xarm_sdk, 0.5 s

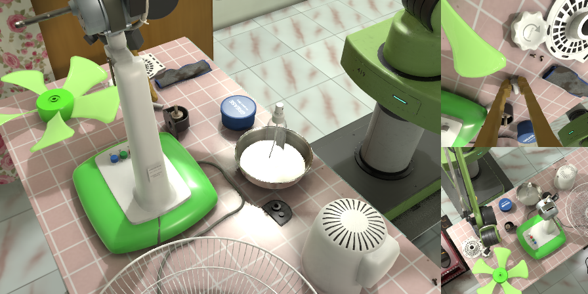R 755 -166 20, -19 20 -96, -73 -69 1, 14. Camera 1014 554 643, -37 -59 -72, -85 53 0
arm.set_servo_cartesian([755.1, -165.8, 20.2, 179.6, 16.0, -46.7])
arm.set_gripper_position(126)

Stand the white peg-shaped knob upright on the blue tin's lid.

arm.set_servo_cartesian([753.7, -165.1, 47.3, 179.3, 10.9, -45.8])
arm.set_gripper_position(0)
